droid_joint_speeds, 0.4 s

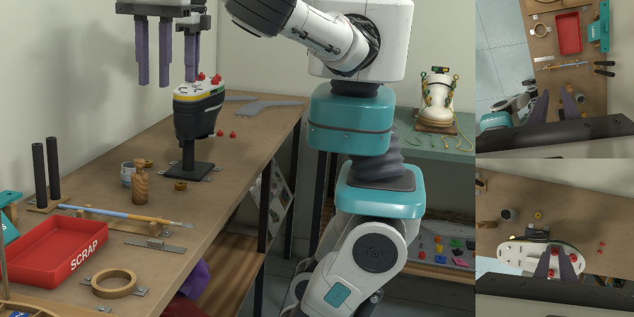R joints 107 15 -91 84 -74 95 68, 465 -28 235, 0 0 -100, 3 -100 0, 20. L joints 130 67 -105 103 110 -108 -53, 396 363 296, 0 0 -100, 100 0 0, 30. Torso joints 345. Base. Camera -19 1282 485, 24 -91 -32, -96 -27 4

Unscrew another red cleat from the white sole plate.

[-0.09, -0.01, 0.12, -0.01, -0.10, 0.10, -2.21, 1.00, 0.00, 0.00, 0.00, 0.00, 0.00, 0.00, 0.00, 0.77, 0.000, 0.000, 0.000, 0.000]
